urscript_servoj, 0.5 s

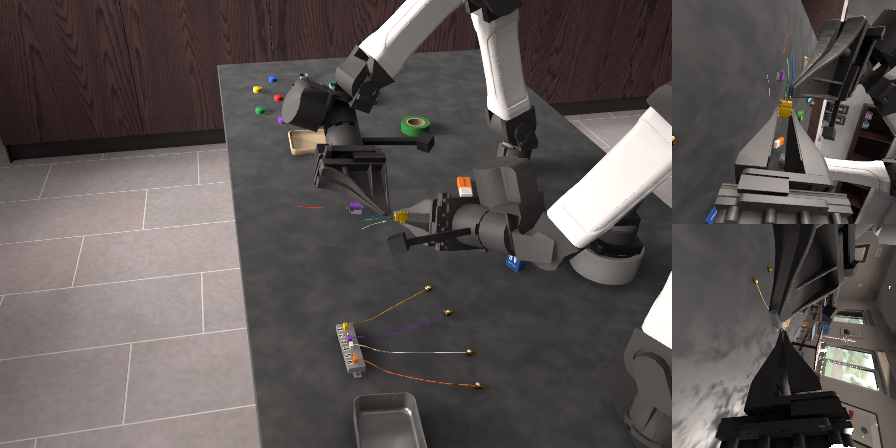R joints 19 20 112 21 27 22, 343 -31 93, -11 91 -40, -17 38 91, 2. L joints 53 -2 156 -40 80 -108, 313 -17 86, 40 -82 -40, -4 -45 89, 16. Camera 459 740 599, -5 -82 -57, -100 5 1
servoj([0.3376, 0.3482, 1.9603, 0.3679, 0.4664, 0.3912]) # right
rq_move(249) # right
servoj([0.9277, -0.0336, 2.7220, -0.7010, 1.3964, -1.8813]) # left
rq_move(201) # left

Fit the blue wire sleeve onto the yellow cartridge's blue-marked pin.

servoj([0.3396, 0.3445, 1.9694, 0.3625, 0.4677, 0.3953]) # right
rq_move(255) # right
servoj([0.9234, -0.0341, 2.7222, -0.6979, 1.3885, -1.8813]) # left
rq_move(211) # left
